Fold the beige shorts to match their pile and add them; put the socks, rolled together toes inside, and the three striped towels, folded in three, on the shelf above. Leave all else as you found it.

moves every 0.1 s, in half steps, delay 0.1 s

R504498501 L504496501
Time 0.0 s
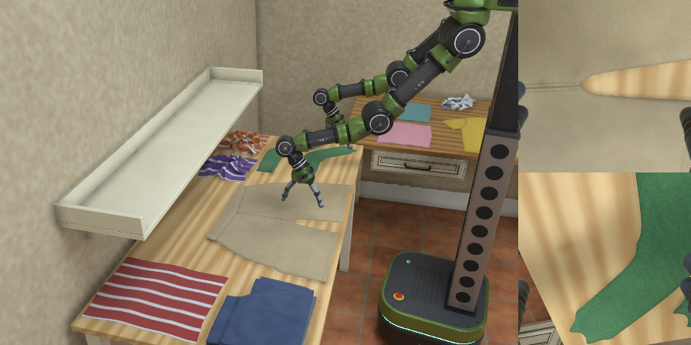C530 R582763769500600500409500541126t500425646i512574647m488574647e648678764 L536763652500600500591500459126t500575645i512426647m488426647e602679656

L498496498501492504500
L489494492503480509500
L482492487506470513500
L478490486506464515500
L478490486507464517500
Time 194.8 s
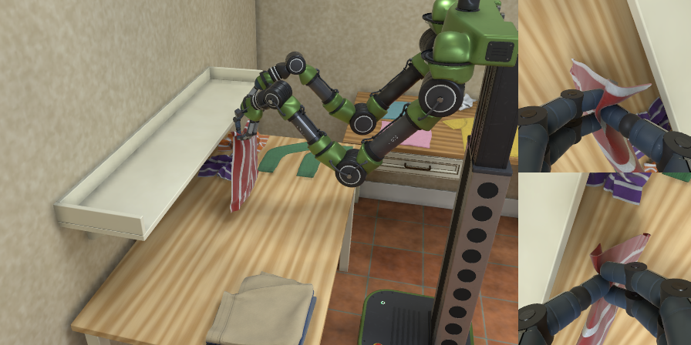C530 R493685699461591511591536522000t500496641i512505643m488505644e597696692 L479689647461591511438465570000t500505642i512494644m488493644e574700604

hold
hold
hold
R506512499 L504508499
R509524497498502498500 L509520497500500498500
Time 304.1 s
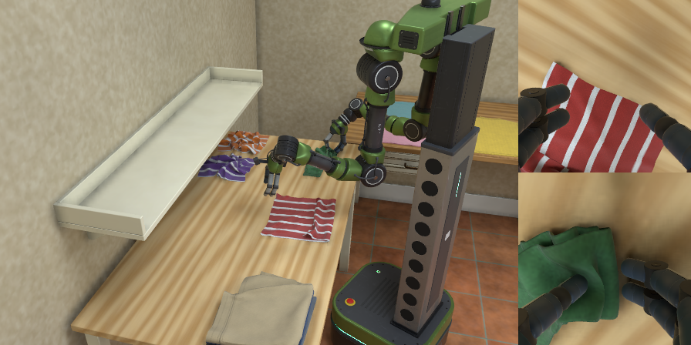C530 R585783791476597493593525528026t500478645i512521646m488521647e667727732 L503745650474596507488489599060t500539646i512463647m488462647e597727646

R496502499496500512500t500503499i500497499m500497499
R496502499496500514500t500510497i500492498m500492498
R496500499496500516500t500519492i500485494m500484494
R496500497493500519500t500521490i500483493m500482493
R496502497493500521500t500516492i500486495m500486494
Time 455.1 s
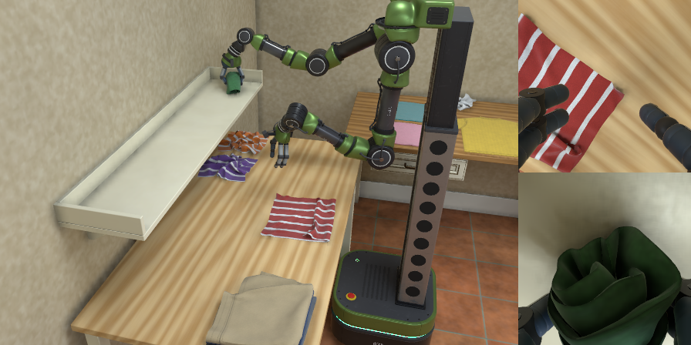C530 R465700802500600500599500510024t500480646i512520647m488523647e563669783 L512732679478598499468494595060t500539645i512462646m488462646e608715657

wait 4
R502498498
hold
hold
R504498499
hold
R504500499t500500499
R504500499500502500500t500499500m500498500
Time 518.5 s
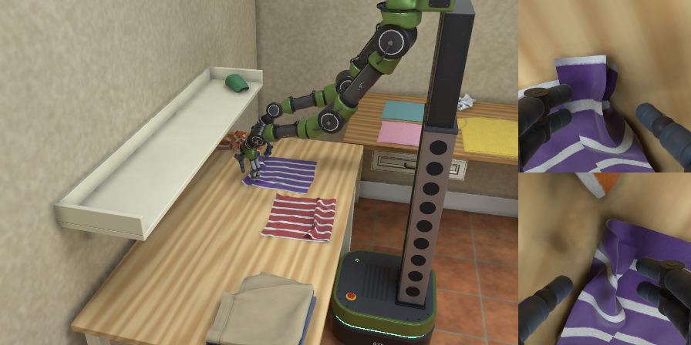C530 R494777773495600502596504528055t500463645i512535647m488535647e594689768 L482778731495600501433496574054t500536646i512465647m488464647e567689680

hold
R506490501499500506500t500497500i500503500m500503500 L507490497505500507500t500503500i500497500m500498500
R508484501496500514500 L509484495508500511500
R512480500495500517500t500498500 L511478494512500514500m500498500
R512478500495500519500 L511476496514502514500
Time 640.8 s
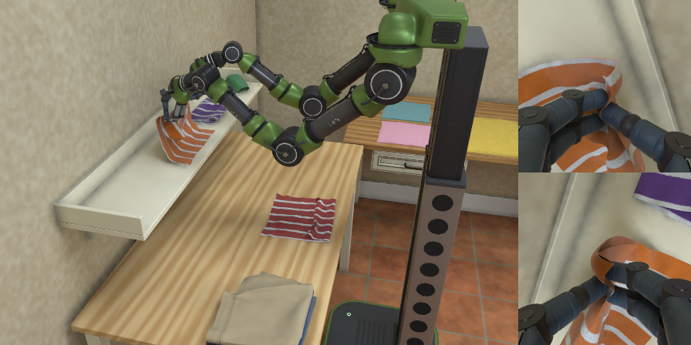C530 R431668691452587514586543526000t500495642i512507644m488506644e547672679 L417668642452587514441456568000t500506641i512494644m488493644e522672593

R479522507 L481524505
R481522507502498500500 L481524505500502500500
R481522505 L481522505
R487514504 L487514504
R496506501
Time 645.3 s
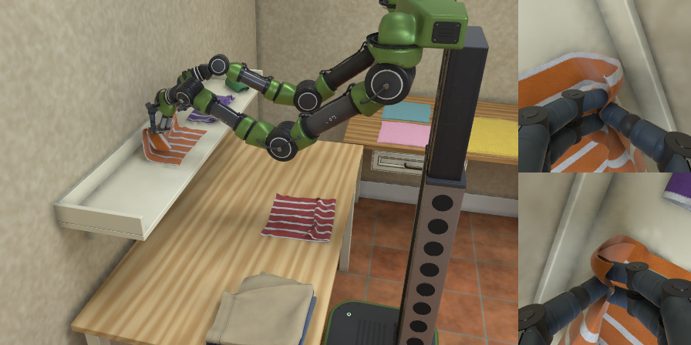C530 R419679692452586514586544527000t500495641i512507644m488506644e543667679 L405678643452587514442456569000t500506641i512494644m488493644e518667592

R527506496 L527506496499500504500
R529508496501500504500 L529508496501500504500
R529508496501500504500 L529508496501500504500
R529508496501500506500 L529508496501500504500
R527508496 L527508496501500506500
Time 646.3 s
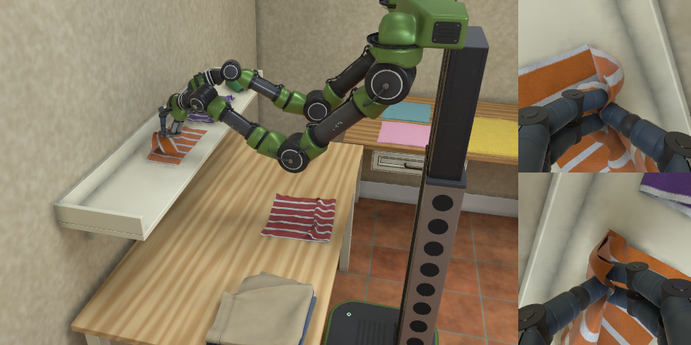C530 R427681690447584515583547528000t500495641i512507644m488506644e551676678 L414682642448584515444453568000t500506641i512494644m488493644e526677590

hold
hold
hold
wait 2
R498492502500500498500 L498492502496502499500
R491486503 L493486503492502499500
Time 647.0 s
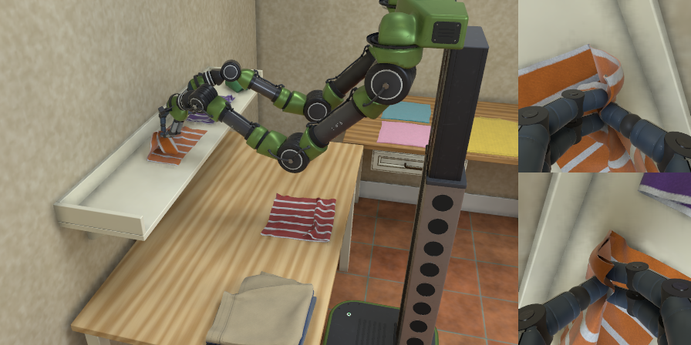C530 R427681691447584515584547528000t500495641i512507644m488506644e551676678 L414682642448584515444453568000t500506641i512494644m488493644e526677590

R488480502499500496500 L489482504490504500500
R488480502 L487480506488504500500
R488480502499500496500 L487480506488504500500
R488480502 L489480504488504500500
R490484502498500498500 L489482504488504500500
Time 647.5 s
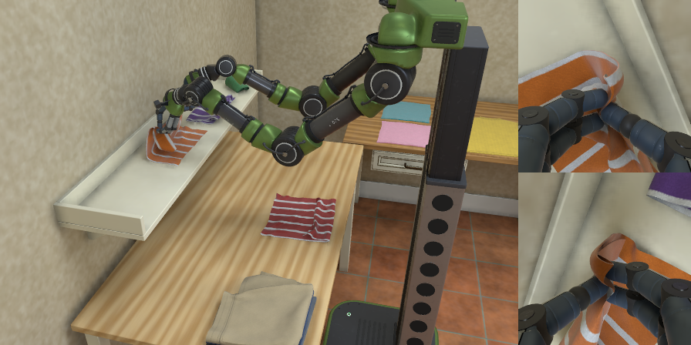C530 R424678691450585515585545528000t500495641i512507644m488506644e547672679 L410678643449585509446459574000t500506641i512494644m488493644e522672593

R490488502 L489486504486506502500
R490490502 L489488504484506502500
R490492502500500498500 L491490505481506503500
R490492502 L491488505481506503500
R490492502 L491490505481506503500
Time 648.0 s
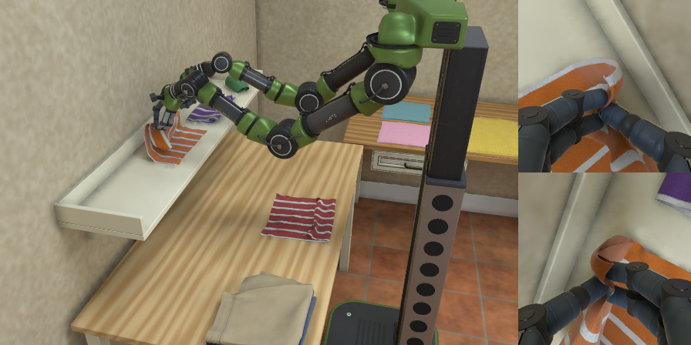C530 R421676692451586514586544527000t500495641i512507644m488506644e544668679 L407676644448585501449468580000t500506641i512494644m488493644e519667595

R490492500 L491488503484506502500
R492492501 L491490503484506502500
R496492499 L496492501
R500496500
hold
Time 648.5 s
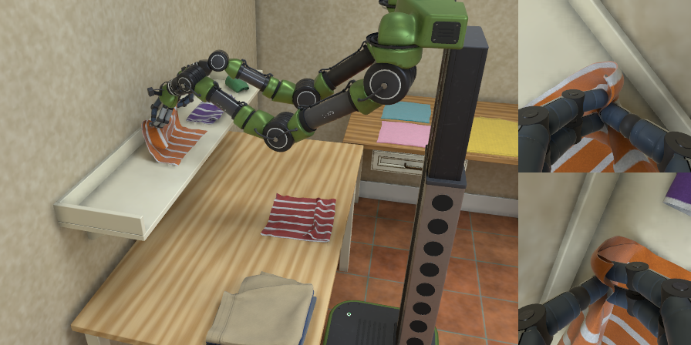C530 R419675692452586514586544527000t500495641i512507644m488506644e542665680 L405674645447584493453477585000t500506641i512494644m488493644e516662598

hold
hold
hold
hold
hold
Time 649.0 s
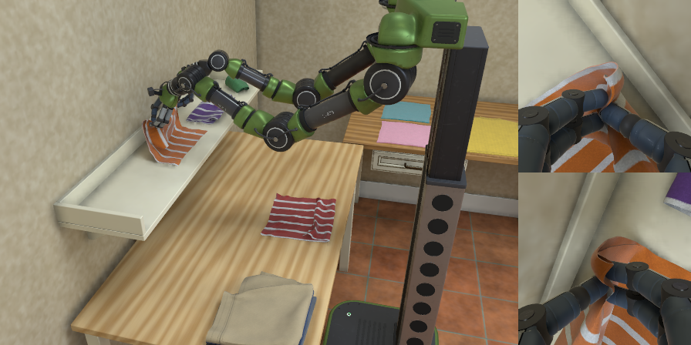C530 R419675692451586514586544527000t500495641i512507644m488506644e542665680 L405674645447584493453477585000t500506641i512494644m488493644e516662598

hold
R502498500498498500500 L500500502492502501500
R500498500496498499500 L497502504486502502500
R500496502494498499500 L495504505480502501500
R500496500494498501500 L493506505480502501500
R500496500494498501500 L493506505480502501500
R500498500 L495504505480502501500
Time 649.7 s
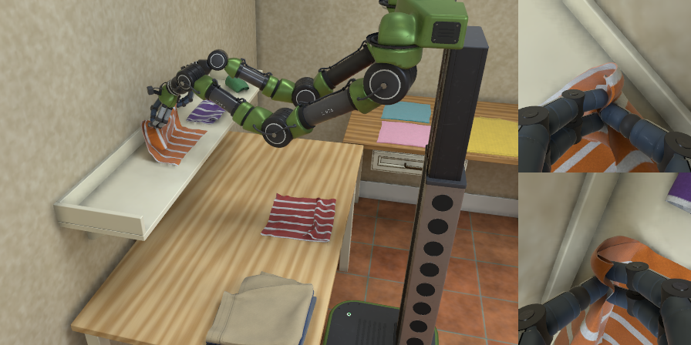C530 R418675692451587510585544527000t500495641i512507644m488506644e541664681 L403675645446583484454488588000t500506641i512494644m488493644e515658602

R500498500496500501500
L502500500
hold
L502498498500500502500
hold
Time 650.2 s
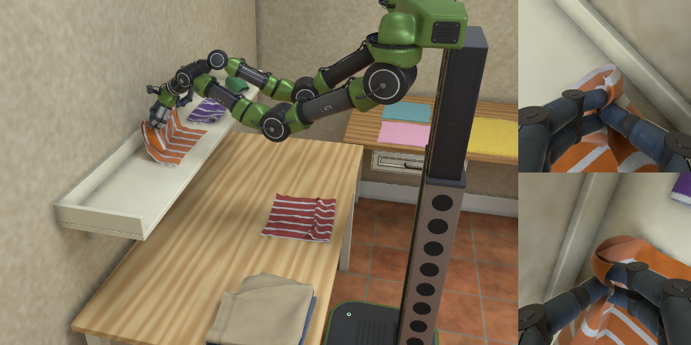C530 R418675693451587508585545526000t500495641i512507644m488506644e541664681 L403676646446581478455494589000t500506641i512494644m488493644e514656603

hold
hold
R500504500502500500500 L505502497504500501500
R500510500504500501500 L505506495508498501500
R498514500 L505512495510498500500
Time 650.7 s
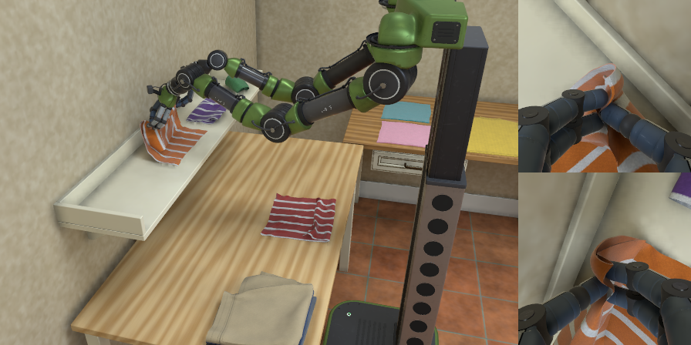C530 R417675693451587509585545526000t500495641i512507644m488506644e541664681 L403676646445581479455493589000t500506641i512494644m488493644e515657603

R500516498504500501500 L505512495512498500500
R509512495504502501500 L513510492514498502500
R521508493506502501500 L524506490516496502500
R530504490506502501500 L530506486518496503500
R534504489506502501500 L532504487520496503500
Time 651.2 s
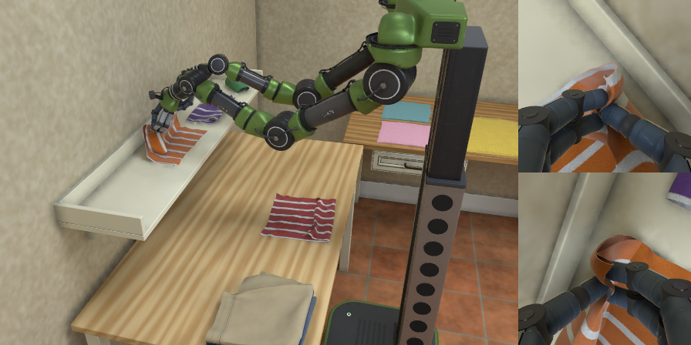C530 R419679692451586512585545527000t500495641i512507644m488506644e542666680 L405679645445582486453483587000t500506641i512494644m488493644e517662600

R532506491504500503500 L530508486518498503500
R528508492504500503500 L528510488518496503500
R523510493503500505500 L524512490516496502500
R523510493501500504500 L522510491516496502500
R524512491501500506500 L522510491516496502500
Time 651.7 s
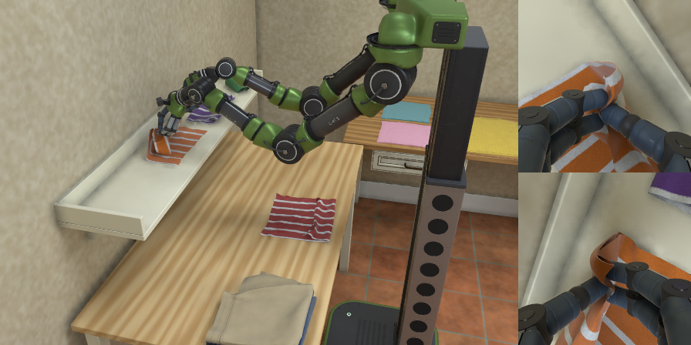C530 R424680690449585515584546528000t500495641i512507644m488506644e548672678 L411681642444582496451470582000t500506641i512494644m488493644e523672595

R524510491501500506500 L524510490516496502500
R524514491501500506500 L524514490516496502500
R523518493501500504500 L522516489514498502500
R521522493501500504500 L522520491514498502500
R519522493503500505500 L519520493512498502500
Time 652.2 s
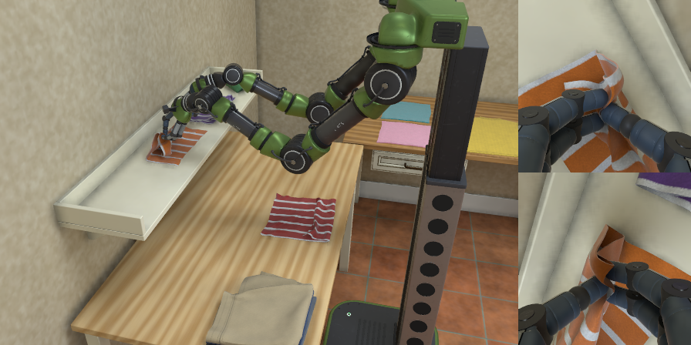C530 R429684689445582516582549529000t500495641i512507644m488506644e554678677 L415684641442581505450460577000t500506641i512494644m488493644e529678591

R519522493503500507500 L519522493512498504500
R521524495501500506500 L519522493512498504500
R521522495501500506500 L519522493512498504500
R519522495 L519518493512498502500
R513514494501500504500 L515512494
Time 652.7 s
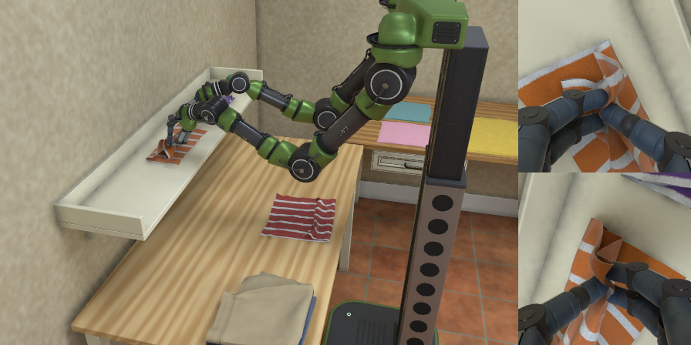C530 R433689688442580517580552529000t500495641i512507644m488506644e560684676 L419689639440579511450452572000t500506641i512494644m488493644e535684588

R509506497 L509506497504500501500
L502500498
hold
hold
hold
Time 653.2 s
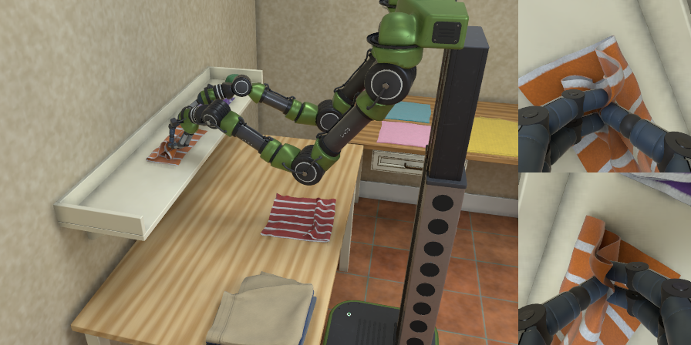C530 R434691687441579517579553530000t500495641i512507644m488506644e562685676 L420691639440579513450450571000t500506641i512494644m488493644e537686586

hold
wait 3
R509506497 L509506497504500501500
R515512496500500502500 L515512494508498501500
R519516495 L521518493510498502500
R521516495499500504500 L521516493510498502500
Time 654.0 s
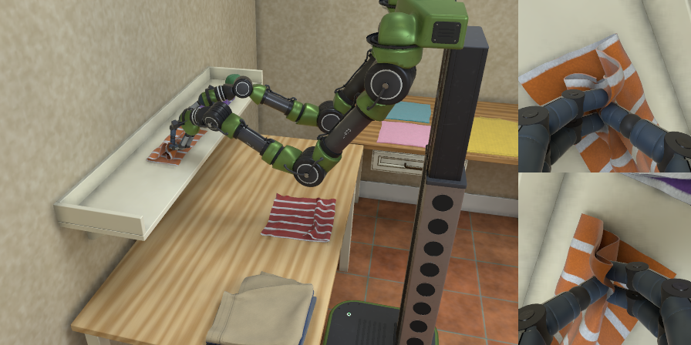C530 R435692687441579517579553530000t500495641i512507644m488506644e564686675 L421692638440578515450448569000t500506641i512494644m488493644e538687586

R519514495 L519516493
R519518495 L517516495504498503500
R515516496502500502500 L517516497
R515516496 L515516496
R510508498502500502500
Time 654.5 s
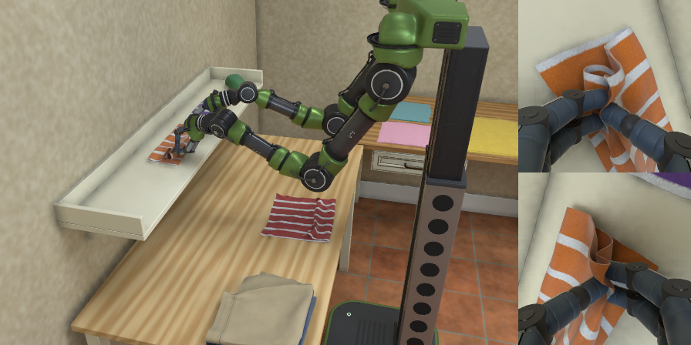C530 R439696686439577517578555530000t500495641i512507644m488506644e568689675 L425696637438577518450444566000t500506641i512494644m488493644e543690583

hold
L504498499
hold
hold
R504500501493502503500 L502498500508500501500
R504502501487502506500 L502500498514500500500
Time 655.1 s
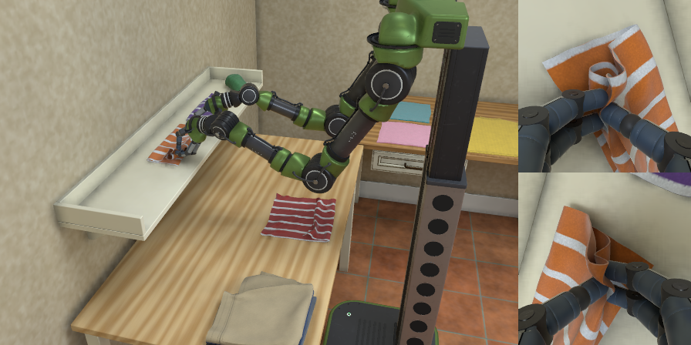C530 R439697686439577518578555530000t500495641i512507644m488506644e570690675 L426697637438577518450444566000t500506641i512494644m488493644e545691583

R506502501482502509500 L503500496518498499500
R504502501480502509500 L503502496521498497500
R504502501480502509500 L502502498521498497500
R504502503482502509500 L502502498521498497500
R504502503482502509500 L502502498520498499500
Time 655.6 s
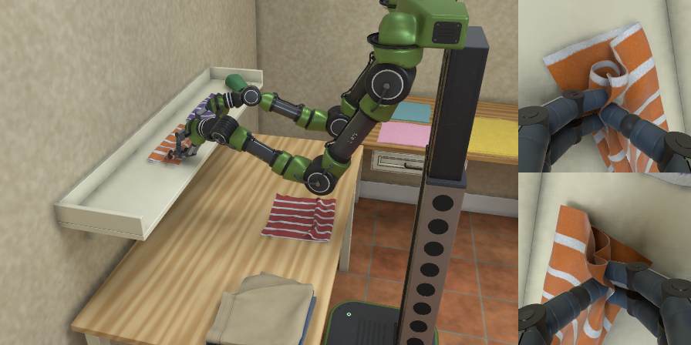C530 R440698686435575509575563521000t500495641i512507644m488506644e572691676 L426698637439575527448437558000t500506641i512494644m488493644e546692581

R504502503482502509500 L503502496520498499500
R504502501480502509500 L503502496519498497500
R504502501480502509500 L503502496519498497500
R504502501482502509500m500486493 L502502498521498497500
R504502501483502507500 L502502498518498499500
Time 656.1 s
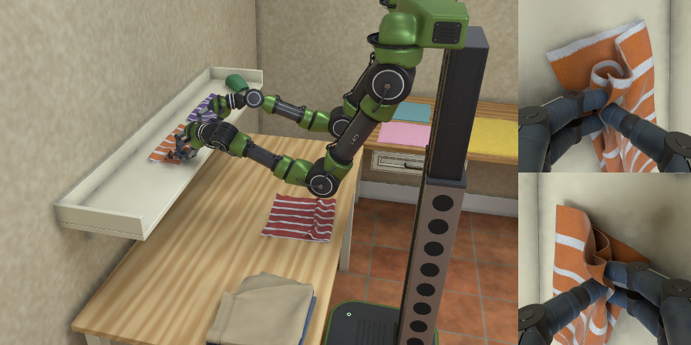C530 R440699686430571500571570511000t500495641i512507644m488506645e575693677 L426698637440571537446430547000t500506641i512494644m488493644e548693579

R504502501489500506500 L502500498512500500500
R504500501493500503500
L502498498502500500500
hold
hold
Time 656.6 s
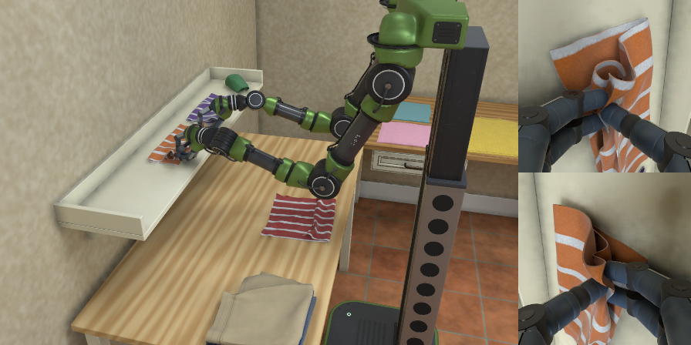C530 R440699686427568495568573504000t500495641i512507644m488506645e577693677 L426699637440568543445426540000t500506641i512494644m488493644e549694578

R500494500 L502496500500500498500t500485492i500513494
R498492500502500500500t500510495i500491496m500492496 L502494502t500491495i500508496m500508496
R496490499t500497501i500502500m500502500 L500492502t500503501i500497500m500498500
R498492500t500489504i500508502m500509502 L500494502t500511504i500491502m500491502
R498492500t500484504i500512502m500513502 L500494502t500515504i500487502m500487502
L502494502t500513503
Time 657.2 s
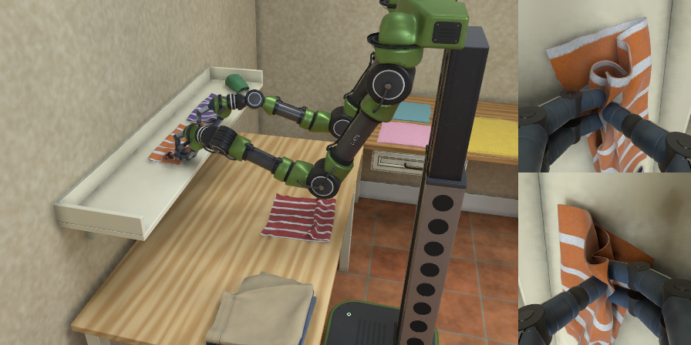C530 R439698686427568495568573505000t500492643i512509645m488509645e576693677 L425698637441568543445427540001t500509643i512491645m488491645e548693578

R507494497t500494501i500506501m500506501 L508494501t500506501i500494501m500494501
R515496494i500502500 L517496497
R524496491 L523496493
R528498492 L528496492
R529498492 L529496492
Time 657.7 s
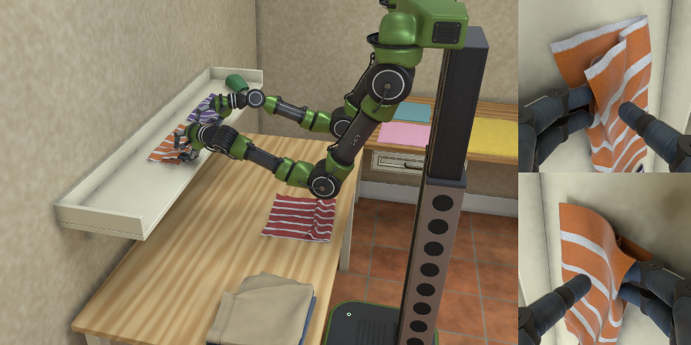C530 R441697685427568495568573505022t500480646i512519647m488519647e577694677 L427698637441568543445427540023t500521645i512481647m488481647e549694578

R529498492 L529498492
R532498491 L529498492
R532496491 L532498491
R532496491 L532498491
R530496490t500496500i500504500m500504500 L532494491t500504500i500495500m500496500
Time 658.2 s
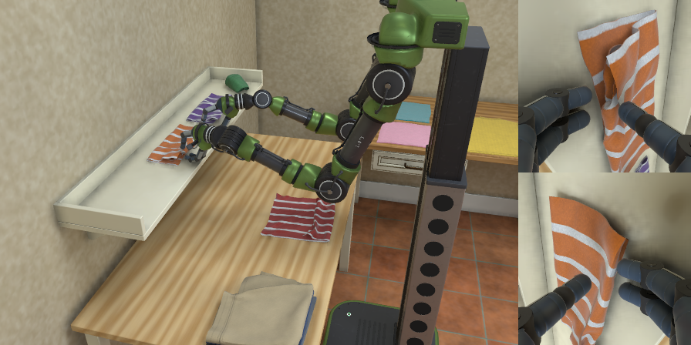C530 R447697684427568495568573505022t500480646i512519646m488519647e582696676 L433697635441568543445427540023t500521645i512481647m488481647e555696576

R524488491501500496500t500491500i500509500m500509500 L525488494498500498500t500509500i500491500m500491500
R519478493501500494500 L519478497497500495500t500508500m500492500
R513470494501500492500 L514472498495500493500
R511468496500500490500 L512470500495500493500
R511468496500500490500 L512468500495500493500
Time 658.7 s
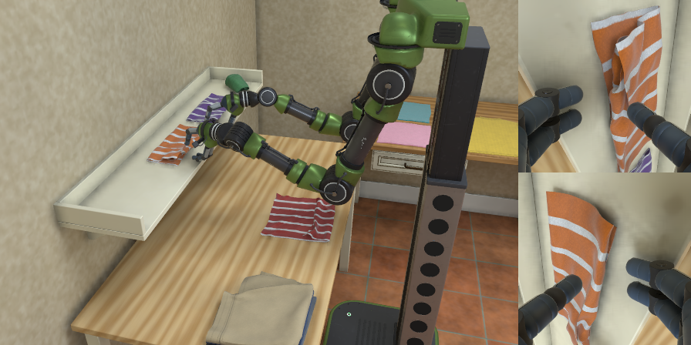C530 R452694682429570495570571505039t500472646i512527647m488527647e585697675 L438694634442570542443429541039t500529645i512473647m488473647e557697575

R513468494500500490500 L512468498495500493500
R513468494501500492500 L514466498495500493500
R513468494501500492500 L514468498495500491500
R513468494501500492500 L514468498495500491500
R513472496501500492500 L512470498495500493500
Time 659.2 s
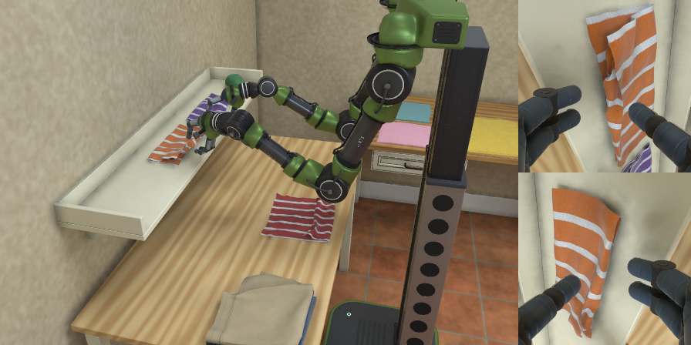C530 R454687681434575496575566505040t500471646i512528647m488528647e581696675 L441688634447575539439434544040t500529645i512472647m488472647e554696577

R509480497501500494500
L506490501498500498500
L504496501
hold
hold
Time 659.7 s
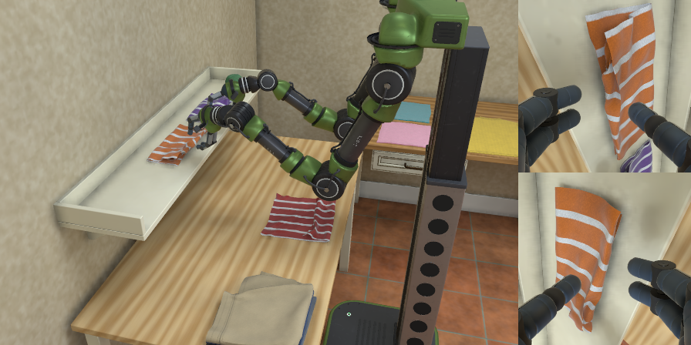C530 R455684680437578496577563506040t500471646i512528647m488528647e579695675 L442684633449578537437437545040t500529645i512472647m488472647e552695578

L483498503
L462500508
L448500512
L444500512
L444500512498500502500
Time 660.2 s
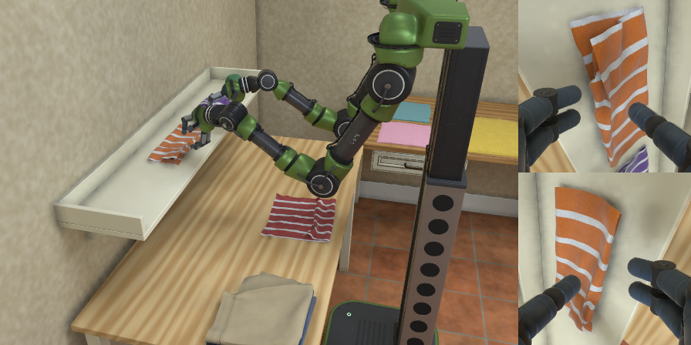C530 R455684680437578496577563506040t500471646i512528647m488528647e579695675 L434684635449578537437437545040t500529645i512472647m488472647e546692580

L446500512
L450504510
L452508509
L454512509
L456512507
